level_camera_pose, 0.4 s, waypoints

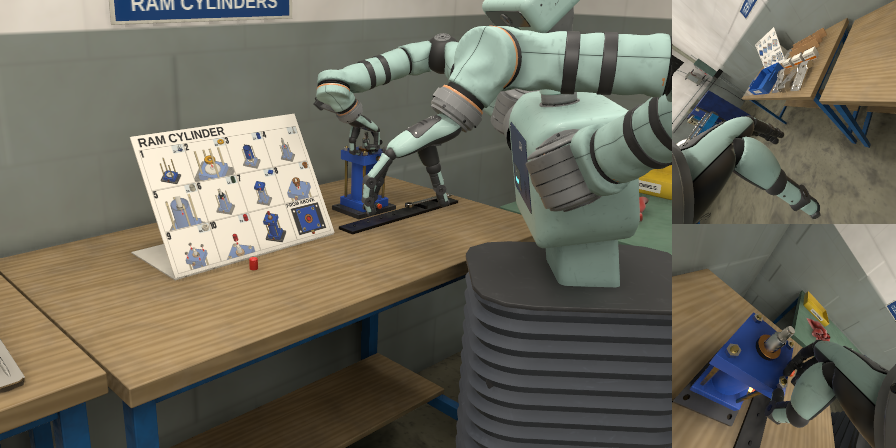R 77 420 1718, 0 100 0, 89 0 46, 11, tips 14 22 90, 14 56 91, 6 36 62. L 92 267 854, 0 100 0, 96 0 26, 81, tips 13 10 103, 18 -89 104, 3 -90 105. Base. Camera 576, 0 33 94, 100 -1 0
R519605680500600500589500546011t500500500i500500500m500500500 L523567464500600500596500526081t500500500i500500500m500500500 B500500500

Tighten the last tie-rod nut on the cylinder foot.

R519605680500600500596500529011t500500501
